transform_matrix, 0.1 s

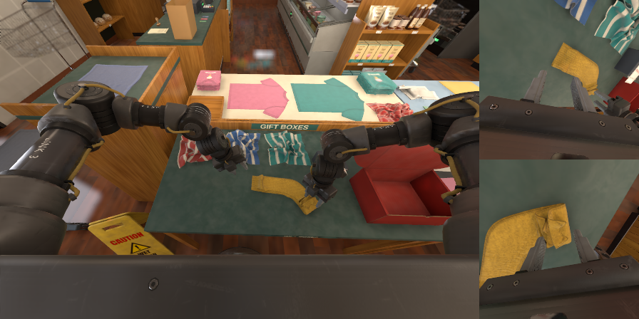R 374 -305 867, -15 -9 -98, -84 -51 17, 49. L 470 0 951, 9 -41 -91, 19 -89 42, 43. Base. Head 0 54. Camera 123 0 1504, 58 0 -81, 0 -100 0
right matrix: 0.521 -0.841 -0.148 0.374 -0.853 -0.513 -0.091 -0.305 0.000 0.173 -0.985 0.867; gripper: 0.049
left matrix: 0.978 0.190 0.090 0.470 0.211 -0.886 -0.414 0.000 0.001 0.423 -0.906 0.951; gripper: 0.043
base: 0.000 0.000 0.000
head: -0.001 0.950

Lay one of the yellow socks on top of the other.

right matrix: 0.521 -0.853 -0.023 0.366 -0.853 -0.521 -0.013 -0.311 -0.001 0.026 -1.000 0.854
left matrix: 0.978 0.190 0.090 0.470 0.211 -0.886 -0.413 0.000 0.001 0.423 -0.906 0.950
head: -0.002 0.949
